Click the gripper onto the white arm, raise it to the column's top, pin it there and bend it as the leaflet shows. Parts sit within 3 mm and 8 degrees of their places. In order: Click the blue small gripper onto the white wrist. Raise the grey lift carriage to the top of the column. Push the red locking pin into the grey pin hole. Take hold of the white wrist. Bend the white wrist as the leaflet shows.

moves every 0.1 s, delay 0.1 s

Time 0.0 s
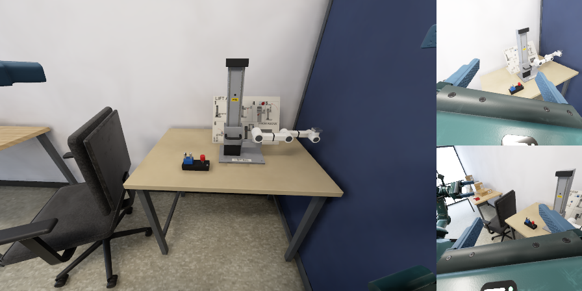C531 R548496287422508562562495578110e632551233 L435496306544506590581540458110e368551236 E488531

hold
B500500496
B500500487
B500500474
B500500461
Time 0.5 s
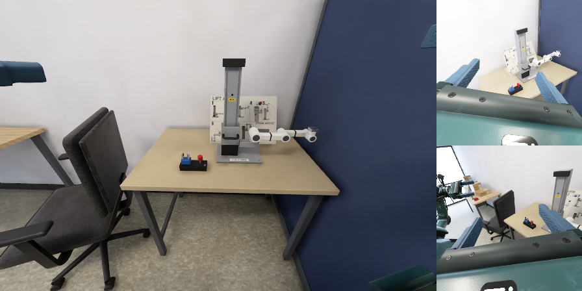C531 R548496287422508562562495578110e632551233 L435496306544506590581540458110e368551236 E488531

B500500450
B500500441
B500500434
B500500429
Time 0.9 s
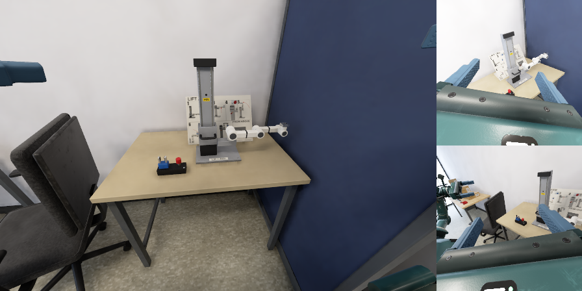C531 R548496287422508562562495578110e631551236 L435496306544506590581540458110e368551233 E488531

B500500426
B499500426
B499500428
B500500432
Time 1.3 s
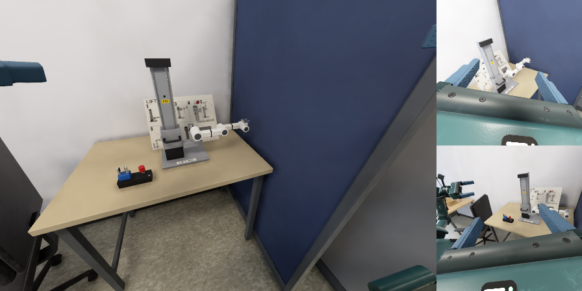C531 R548496287422508562562495578110e632551233 L435496306544506590581540458110e368551236 E488531

B500500438
B500500447
B500500457
B500500469
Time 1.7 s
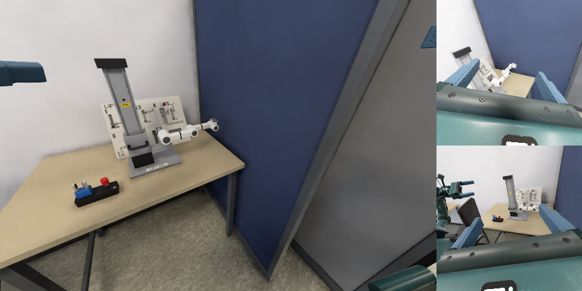C531 R548496287422508562562495578110e632551233 L435496306544506590581540458110e368551236 E488531

B500500482
B500501493
B503504496
B507510492
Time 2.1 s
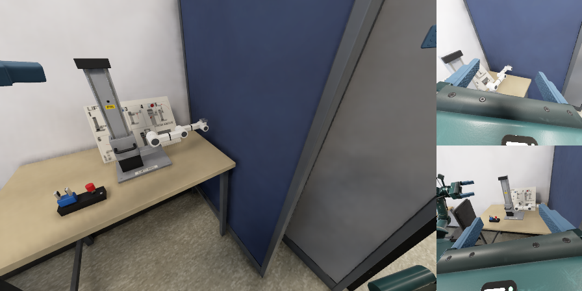C531 R548496287422508562562495578110e632551233 L435496306544506590581540458110e368551237 E488531

B511516485
B514521480
B518526475
B521529471
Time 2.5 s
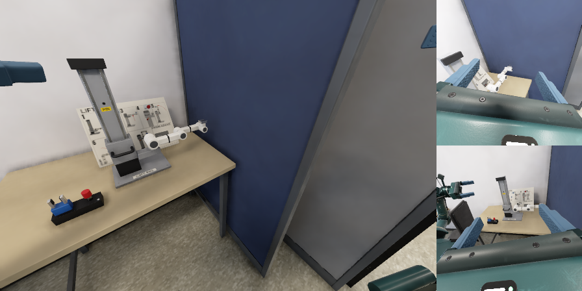C531 R548496287422508562562495578110e632551233 L435496306544506590581540458110e368551236 E488531

B522532469
B523533468
B524534467
B524534467
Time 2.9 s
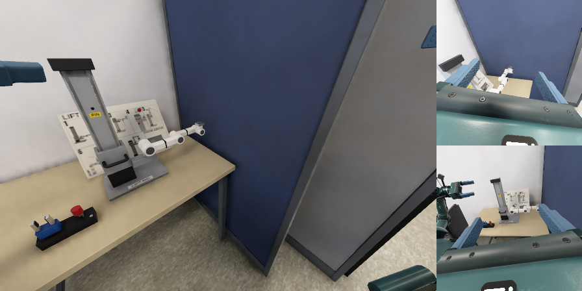C531 R548496287422508562562495578110e632551233 L435496306544506590581540458110e368551236 E488531

B523532469
B521529472
B518526475
B515521479
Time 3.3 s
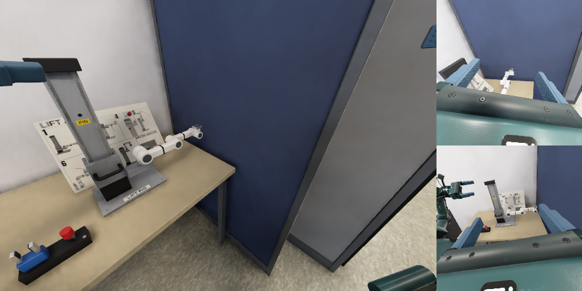C531 R548496287422508562562495578110e632551232 L435497306544506590581540458110e368551236 E488531

B511516484
B507511490
hold
hold
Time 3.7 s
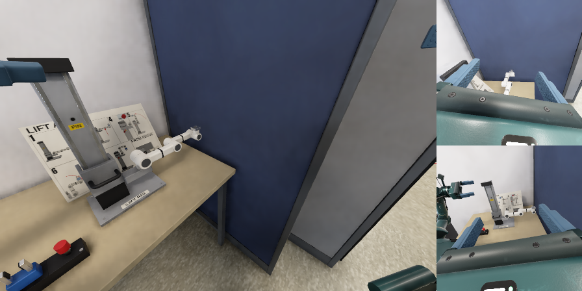C531 R548496287422508562562495578110e632551233 L435497306544506590581540458110e368551236 E488531

hold
hold
hold
hold
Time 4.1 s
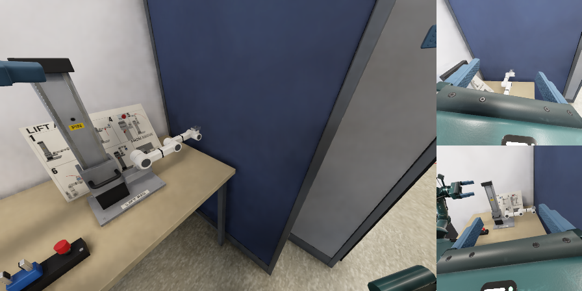C531 R548496287422508562562495578110e632551233 L435496306544506590581540458110e368551236 E488531

hold
E514497
E541491
E575484
E602478
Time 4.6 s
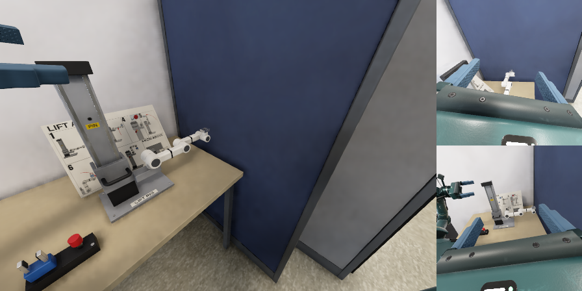C530 R554496282428508569569495572110e632552220 L443497312552506585577540450110e369552249 E493530

E615476
E609477
E586482
E552489
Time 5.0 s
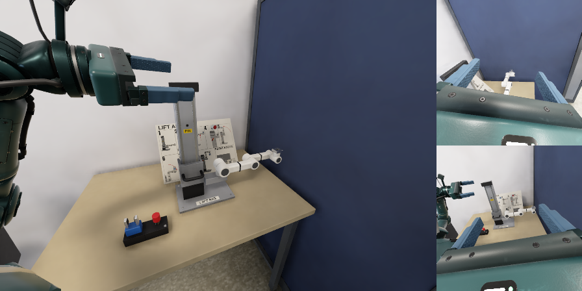C523 R574499248472508596596495529110e611554156 L492499329587506549542540419110e397554310 E523523

hold
hold
hold
hold
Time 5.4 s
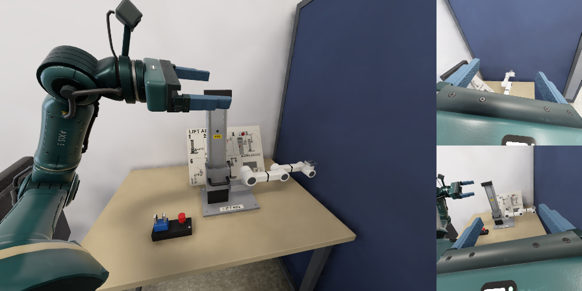C522 R575499242480508598598495520110e605555146 L501500329591506541535540415110e405555318 E528522

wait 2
R502501511496500499500 L501504501498502500500
R505502523492500497460 L502509502495505501460
R507503532489499495460 L503513505493507501460
R508504536488499494460 L504515505493508501460
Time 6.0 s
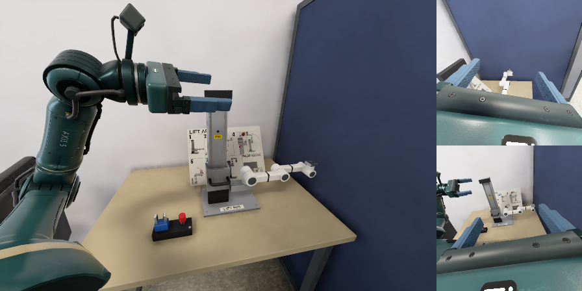C522 R577500248480516597598493521105e614546155 L501502330593509536531536412102e405557318 E528522

R509505539487499495462 L503518505492508502460
R510507541488500495500 L502521505491508502500
R510508543488500495500 L500523505490509502500
R510511546487500495500 L496529505489510503500
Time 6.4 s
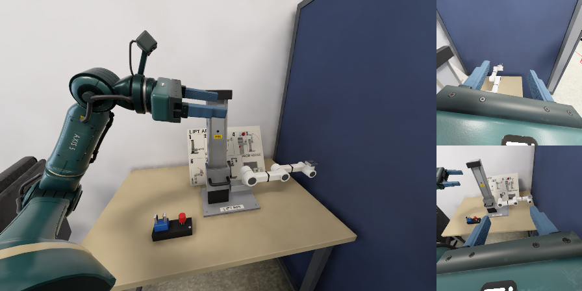C522 R580502263481533592597490524073e627541180 L502510331596514525520526406070e404562317 E528522

R510514549488500495500 L492535506489510504500
R509517550489500495500 L488540506489509504500
R509519549491501496500 L484542505489507504500e498529484
R509521548492501497500 L480542505491505505500e498530482
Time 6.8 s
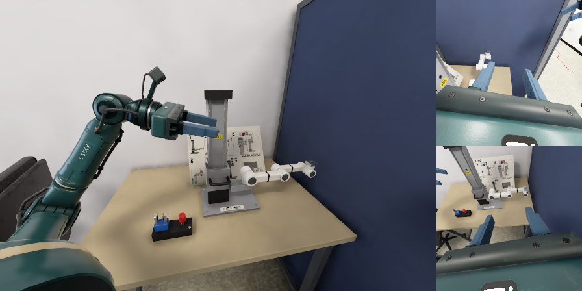C522 R585508284483551584596488527062e631537206 L499524334597522507505511401057e403572312 E528522

R509524547494500498500 L477542504493504505500
R508526546496500498500 L475541503495502506500
R508528545498501499500 L474540503496501506500
R507530544499501500500 L473539503496500505500
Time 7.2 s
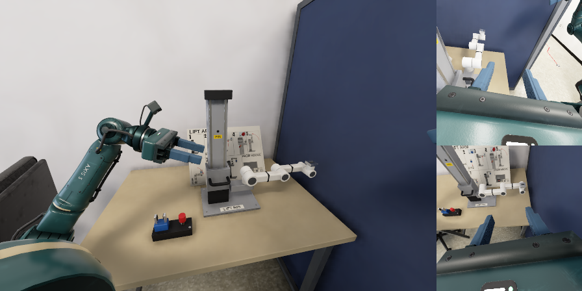C522 R589519308485560578595488527062e629540223 L488545336595530498499499400057e402587300 E528522

R506533543501501501500 L473539502497499505500
R505534541502501502500 L472538501498498506500
R505535539503501502500 L470537501499497506500
R504537539505502502500 L469537501500497506500
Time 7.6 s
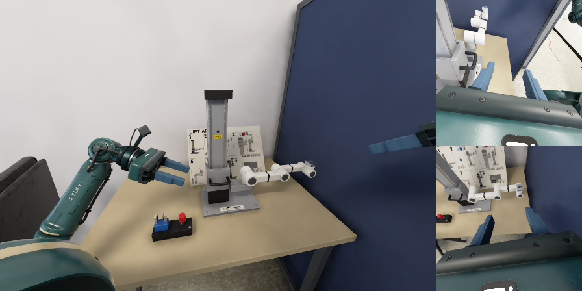C522 R591532324485560578596490526062e627545229 L477560337593536498500495400057e401594292 E528522

R504538538507502503500 L470537501500497506500
R503539535508502504500 L470536501500497505500
R503540534509502504500 L468536501500496505500
R502541533510502505500 L467535500501495506500
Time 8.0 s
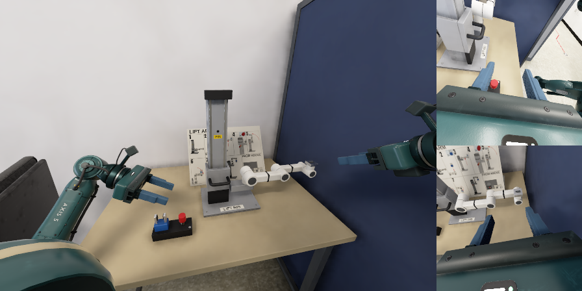C522 R592551343484551584597493523062e624559234 L462578337590543503506495400057e401602276 E528522

R502542531510502505500 L468535499502495506500e497504473
R502542530511502505500 L468534500502495506500e492499473
R501541528512502505500 L469531500501495505500e494499476
R501534522510502505500 L476525500501497504500
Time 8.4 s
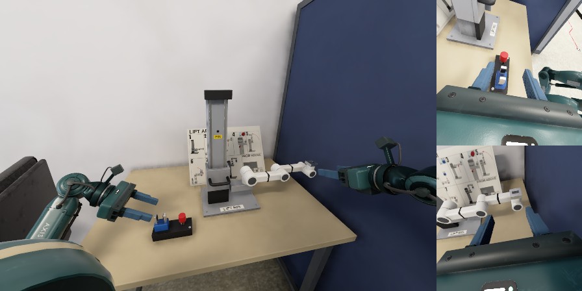C522 R593569357483537591598498519062e619573237 L447593338586550512515498401057e399603265 E528522

R502523515507501503500 L484518500501498503500
R502512507504501501500 L491509500
L497503499500499501500
R500499500 L500500500
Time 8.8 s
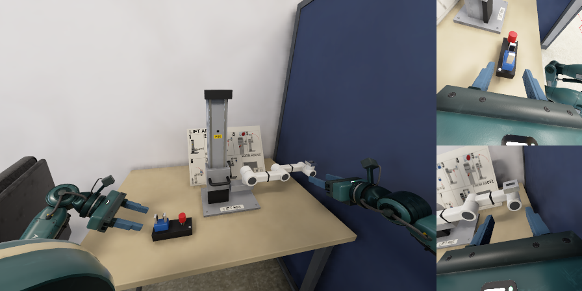C522 R593578363483529594598500518062e616578238 L441599338584553515517500401057e399604262 E528522

hold
hold
hold
L509504501
